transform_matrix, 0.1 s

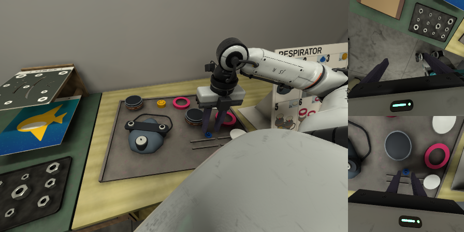R 269 -379 50, 0 0 -100, -61 -80 0, 36. L 405 394 279, 0 0 -100, 0 -100 0, 128. Base. Head -44 43. Camera 130 -58 413, 53 -51 -68, -69 -72 0
right matrix: 0.796 -0.606 -0.002 0.269 -0.606 -0.796 -0.003 -0.379 0.001 0.003 -1.000 0.050; gripper: 0.036
left matrix: 1.000 0.001 0.001 0.405 0.001 -1.000 0.000 0.394 0.001 0.000 -1.000 0.279; gripper: 0.128
base: 0.000 0.000 0.000
head: -0.768 0.752

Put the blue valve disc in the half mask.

right matrix: 0.793 -0.609 0.000 0.269 -0.609 -0.793 -0.003 -0.379 0.002 0.002 -1.000 0.030
